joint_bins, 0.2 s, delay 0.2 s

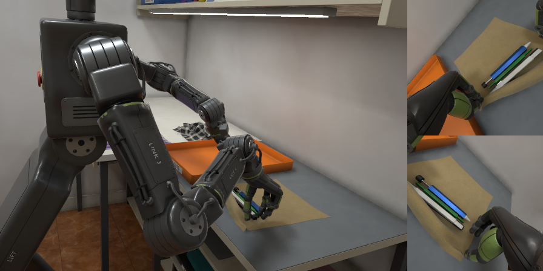R joints 15 36 -32 115 19 -78 35, 446 -201 839, -5 -3 -100, 100 8 -5, 32, tips 11 10 125, 21 57 126, 4 57 126, -10 40 61, -21 40 55. L joints 70 23 -95 99 45 -73 75, 458 21 855, -20 4 -98, -97 16 20, 0, tips 15 -39 122, 24 -44 123, 6 -42 123, -11 -43 56, -22 -42 51. Torso joints 470. Base. Camera -67 -891 1318, 41 86 -30, 91 -41 7

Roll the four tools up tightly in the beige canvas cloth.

124 127 127 126 122 133 131 86 128 128 128 128 128 128 128 128 128 128 128 128 128 128 128 128 128 128 128 128 128 128 0 128 128 128 128 128 128 128 128 128 128 128 128 128 128 128 128 128 128 128
